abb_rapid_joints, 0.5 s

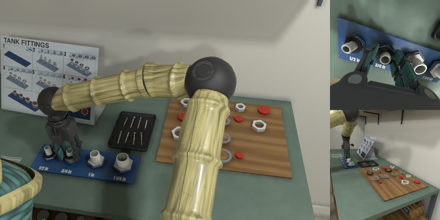R joints 118 10 68 106 -66 -69 86, 599 168 48, 0 0 -100, -1 -100 0, 42. Torso joints 510. Base. Camera -39 -262 869, 73 11 -67, 14 -99 -1
MoveAbsJ [118.4,10.2,68.3,106.0,-65.7,-68.5,86.1], vmax, fine, tool0;
g_MoveTo 42.0;
Set_torso [509.8];
Set_base [0.0,0.0,0.0];

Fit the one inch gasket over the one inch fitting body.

MoveAbsJ [118.1,10.2,68.1,106.1,-66.1,-68.2,86.8], vmax, fine, tool0;
g_MoveTo 57.1;
Set_base [0.1,0.0,0.0];
